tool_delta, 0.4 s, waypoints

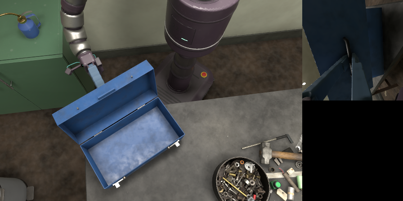R -174 929 345, 48 20 -86, -11 98 17, 10. Camera 1134, 1 94 34, 100 -1 0

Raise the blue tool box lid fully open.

R501502498499501500498
